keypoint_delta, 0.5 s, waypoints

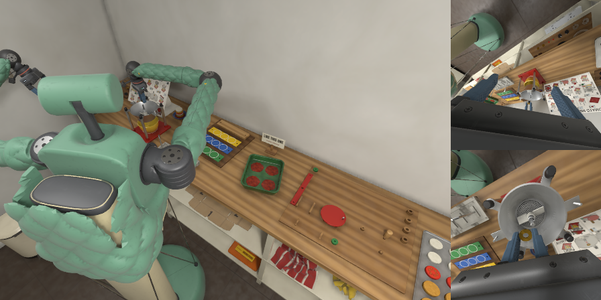R -535 833 1313, 0 100 0, -67 1 75, 25. L -974 676 1157, 42 90 5, -12 0 99, 110. Base. Camera 1098, -1 70 71, 100 1 0

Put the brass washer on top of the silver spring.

R485518510483500519516500482 L502499500499500499499500499 B500500501
